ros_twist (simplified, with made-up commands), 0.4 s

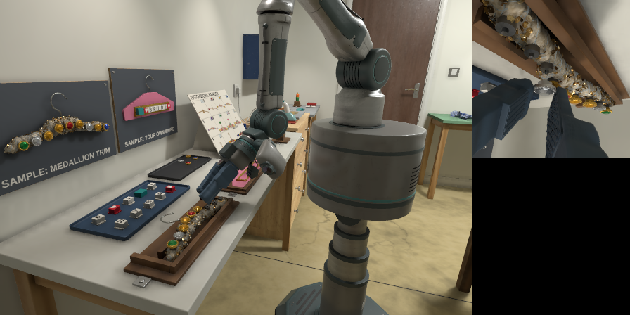R 187 551 68, 20 74 -65, -91 39 16, 19. Base. Camera -269 975 350, 62 -73 -29, -76 -65 0

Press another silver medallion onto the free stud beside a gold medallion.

twist: {linear: {x: -0.002, y: 0.000, z: -0.031}, angular: {x: 0.00, y: 0.00, z: 0.00}}
gripper: {position: 0.000}
cmd_vel: {linear: {x: 0.000, y: 0.000}, angular: {z: 0.000}}
